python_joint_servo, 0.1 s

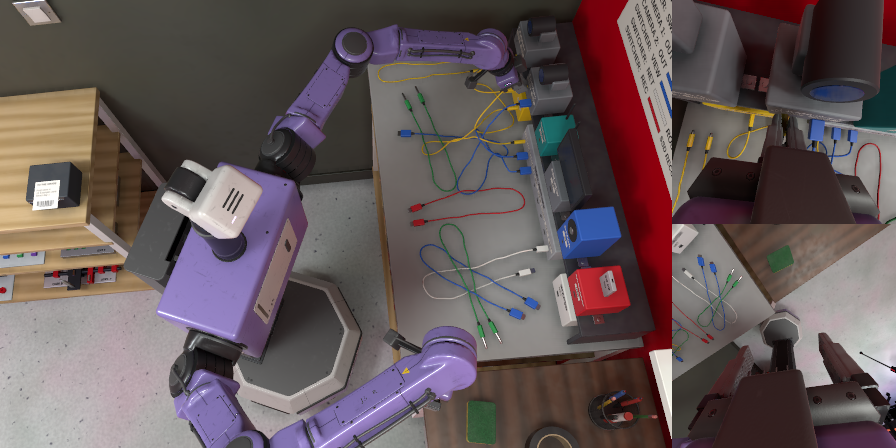R joints 139 26 66 82 90 121 -172, 486 -117 437, 0 0 -100, 0 -100 0, 94. L joints 120 84 44 65 -68 -51 15, 526 717 152, 52 21 -83, 38 -93 0, 10. Torso joints 817. Base. Camera 423 -268 1528, -17 32 -93, 95 31 -7
right.servo_j([2.422, 0.457, 1.160, 1.426, 1.578, 2.114, -3.005])
right.gripper.move(0.094)
left.servo_j([2.102, 1.462, 0.774, 1.140, -1.187, -0.888, 0.266])
left.gripper.move(0.010)
torso.move(0.817)
base.move(0.000, 0.000, 0.000)

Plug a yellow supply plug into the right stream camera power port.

right.servo_j([2.418, 0.446, 1.159, 1.412, 1.578, 2.116, -3.010])
left.servo_j([2.091, 1.453, 0.772, 1.126, -1.162, -0.874, 0.248])
left.gripper.move(0.005)
